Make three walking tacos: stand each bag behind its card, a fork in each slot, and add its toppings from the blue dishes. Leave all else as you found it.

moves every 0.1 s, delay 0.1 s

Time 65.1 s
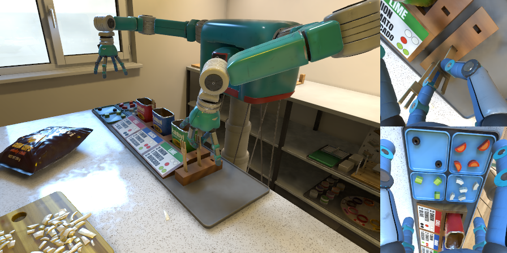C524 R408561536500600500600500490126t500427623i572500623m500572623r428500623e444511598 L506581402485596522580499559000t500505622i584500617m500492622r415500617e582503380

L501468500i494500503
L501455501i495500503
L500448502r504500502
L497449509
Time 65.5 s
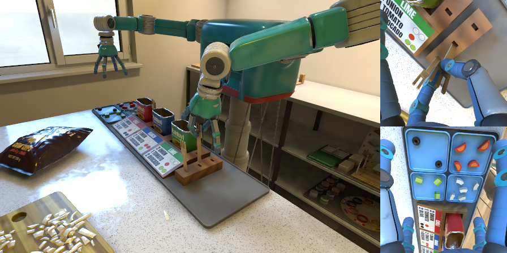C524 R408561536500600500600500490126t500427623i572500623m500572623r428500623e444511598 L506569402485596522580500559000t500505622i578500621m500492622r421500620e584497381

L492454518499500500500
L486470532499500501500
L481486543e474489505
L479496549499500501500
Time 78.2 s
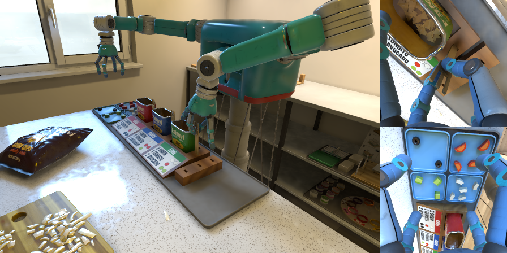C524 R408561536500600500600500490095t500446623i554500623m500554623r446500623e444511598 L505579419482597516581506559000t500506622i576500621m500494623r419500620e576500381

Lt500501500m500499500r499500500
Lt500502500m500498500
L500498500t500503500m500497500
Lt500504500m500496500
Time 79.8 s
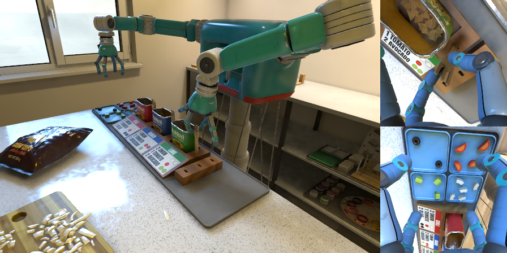C524 R408562536500600500600500490093t500447623i553500623m500553623r447500623e444511598 L505575418482597516581506559020t500517623i595500610m500483623r405500609e577499381

Rt500512499i483500499m500483499r517500499 L501473501t500504500m500496500e505487503
Rt500498500i498500500m500498500r502500500 L501478500500499499500
Rt500499500i496500500m500496500r504500500 L502480499499498499500t500504500m500496500
Rt500500501i502500500m500502500r498500500 L503482498499497498500t500503500m500496500
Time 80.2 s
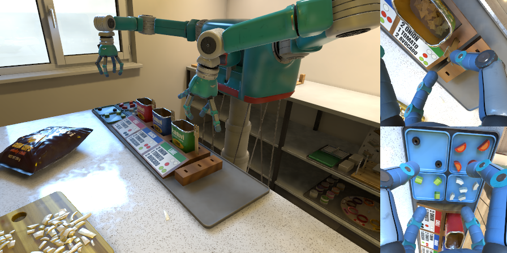C524 R408561536500600500600500490075t500454623i543500623m500543623r457500623e444511598 L505564419482597516580505560026t500520623i595500610m500480623r404500609e579494382

Rt500504500i498500500m500498500r502500500 L504484497498495497500t500504500m500496500
L504486496496491495500
Rt500505500i495500500m500495500r505500500 L505489495495487492500t500504500m500496500
Rt500501500i499500500m500499500r501500500 L506493494495486491500
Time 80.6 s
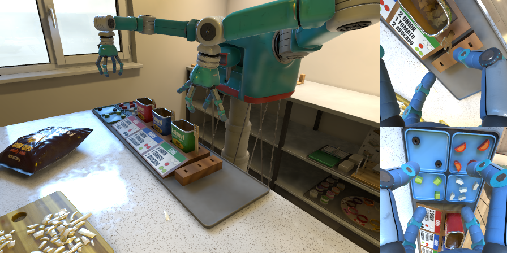C524 R408561536500600500600500490073t500456623i542500623m500542623r458500623e444511598 L507558417487599510573503568034t500524623i595500610m500476623r404500609e580491383

Rt500510498i486500497m500486497r514500497 L507496493495486492500
Rt500503500i498500500m500498500r502500500 L505497495497491495500
Rt500510498i486500497m500486497r514500497
Rt500498501i504500501m500504501r496500501 L501499500
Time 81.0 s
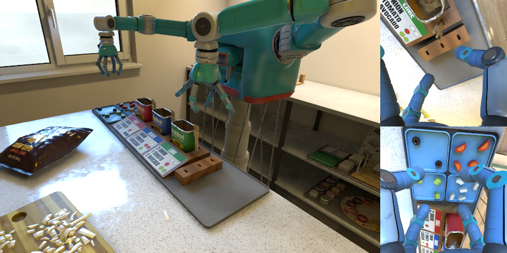C524 R408561536500600500600500490059t500463623i535500622m500535622r465500622e444511598 L509557414496600503562500579039t500526623i595500610m500474623r404500609e577489384

hold
hold
Rt500498500
R501498502i502500500m500502500r498500500 B500500501
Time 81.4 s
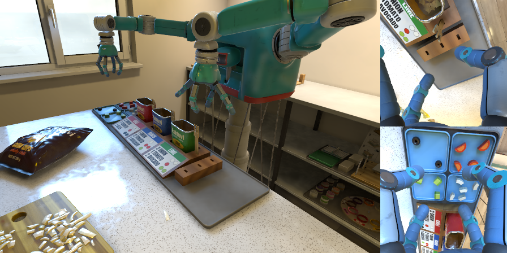C524 R408561536500600500600500490063t500462624i537500623m500537623r463500623e444511598 L509557414496600503562500579039t500526623i595500610m500474623r404500609e577489384

R501498503 L502499500 B500500503
R501499504 L503499500 B500500506
R501499504500501500500 L505499499500499500500 B500500509
R502498505 L507498498 B500500512
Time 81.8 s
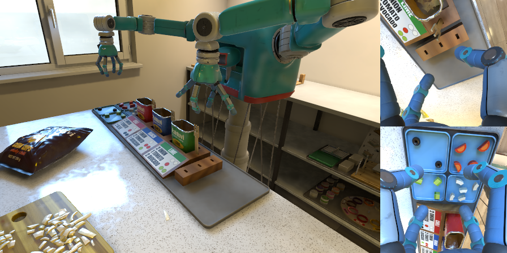C524 R407562536500600500600500491064t500461623i539500623m500539623r461500623e444511599 L510557413496600503561500579039t500526623i595500610m500474623r404500609e578489384

R503498507500501501500 L507498498500499500500 B500501514
R503499509500502500500 L506499498500498500500 B500501516
R502499512500502500500 L505499498 B500502518
R502499514500503500500 L505499498 B500503519
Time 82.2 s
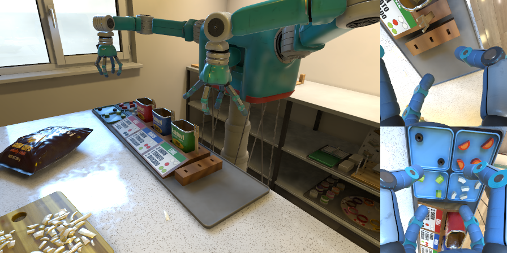C524 R407562533500600500600500492065t500461623i539500623m500539623r461500623e442511597 L517557411496600503556500583039t500526623i595500610m500474623r404500609e586489385

R503498516500503500500 L505498499 B500503520
R503498519500504500500 L504498499 B500504521
R503499520500504500500 L504498499500499500500 B500505522
R503499521500504500500 L504499498 B500506523
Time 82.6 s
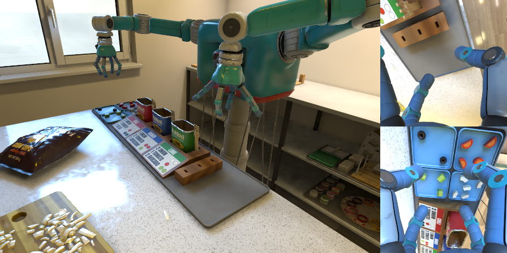C524 R407561531500600500600500493065t500461623i539500623m500539623r461500623e438510597 L525557408495600502550500586039t500526623i595500610m500474623r404500609e595489388

R504498521500504500500 L503499498 B500507524
R504499522500504500500 L503499499 B500508524
R503499523500504500500 L503499499 B500509523
R503499524500505500500 B500510523
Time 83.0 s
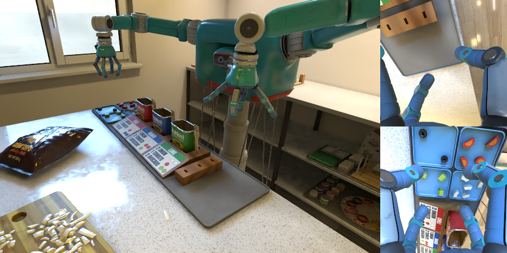C524 R407562530500600500600500495065t500461623i539500623m500539623r461500623e435509597 L534557406495600502543500590039t500526623i595500610m500474623r404500609e605489391

R504499524500505500500 L502498499 B499511523
R504498523500504500500 B499511522
R504498522500504500500 L502498500 B500512523
R503498519500504500500 L502499499 B501513521
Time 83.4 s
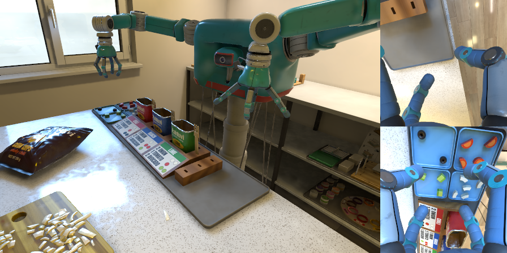C524 R407561531500600500600500494065t500461623i539500623m500539623r461500623e434507599 L542557404495600502537500593039t500526623i595500610m500474623r404500609e614489395

R503499519500504500500 L500500498 B501514518
R503499520500504500500 L498499499 B501515516
R503499520500503500500 L498498501499501500500 B501515515
R503499517500503500500 L499498501 B501516513
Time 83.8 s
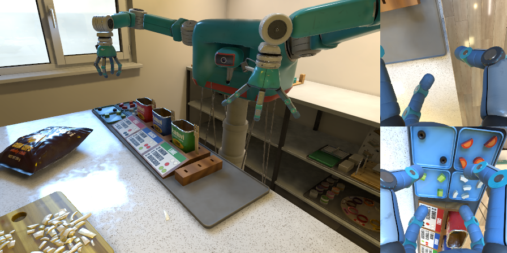C524 R407561532500600500600500493065t500461623i539500623m500539623r461500623e433504600 L547557403495600502533500595039t500526623i595500610m500474623r404500609e621489399

R503498514500503500500 L499498500500501500500 B501516511
R502498511500502500500 L498499500 B502517509
R502499509 L498499501500501500500e497497500 B502517508
R502499508500501499500 L497499501
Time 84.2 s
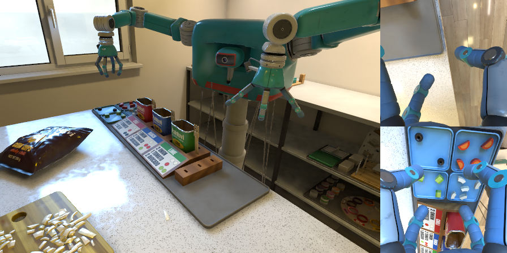C524 R408561533499600500600501493065t500461623i539500623m500539623r461500623e433502601 L549557403495600501531500595039t500526623i595500610m500474623r404500609e623489401

R502499508500502500500 L496498501500501500500
R501499505 L497498500500501500500
R501499503500501500500 L498499500
R501498503
